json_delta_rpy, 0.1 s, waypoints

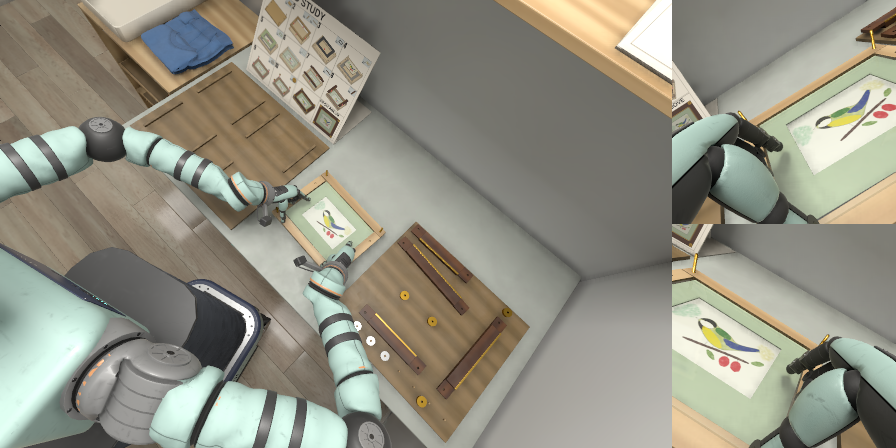R 444 -351 38, 19 26 -95, 93 -36 8, 60, tips 13 -11 103, 13 88 104, 5 36 63. L 502 -186 39, -2 -32 -95, -95 30 -8, 59, tips 13 10 103, 13 -86 105, 5 -36 62. Base. Camera 211 -395 871, 35 10 -93, 48 -87 8

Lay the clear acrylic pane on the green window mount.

{"right": {"position": {"x": 2.8, "y": -2.1, "z": -0.5}, "rotation": {"roll": 0.1, "pitch": 0.4, "yaw": 0.0}, "thumb": {"thumb_x": 0.4, "thumb_y": -0.1, "thumb_z": -0.2}, "index": {"index_x": 0.1, "index_y": 0.4, "index_z": -0.7}, "middle": {"middle_x": 0.2, "middle_y": 0.0, "middle_z": -0.4}}, "left": {"position": {"x": 2.7, "y": -2.4, "z": -0.5}, "rotation": {"roll": -0.1, "pitch": 0.2, "yaw": -0.2}, "grip": 0.72, "thumb": {"thumb_x": 0.5, "thumb_y": -0.2, "thumb_z": 0.3}, "index": {"index_x": 0.0, "index_y": -3.5, "index_z": -1.4}, "middle": {"middle_x": 0.0, "middle_y": 0.0, "middle_z": 0.5}}, "base": {"forward": -0.1, "left": 0.0, "turn_left": 0.0}}
